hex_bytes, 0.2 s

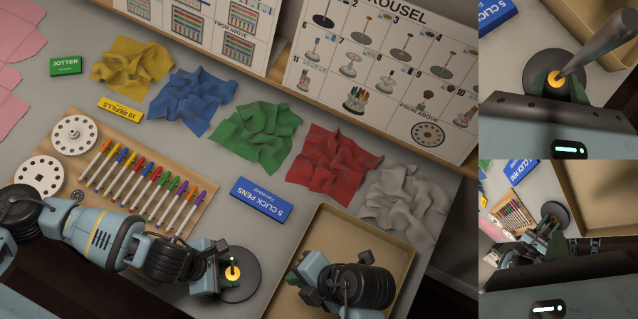R 105 993 197, -46 86 23, 61 50 -62, 0. L -15 1129 237, 61 79 6, 9 0 -100, 42. Base. Camera 1163, 0 91 42, 100 0 0

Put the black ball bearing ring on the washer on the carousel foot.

800800800800800800FF28137FC7768008008009DC800800800
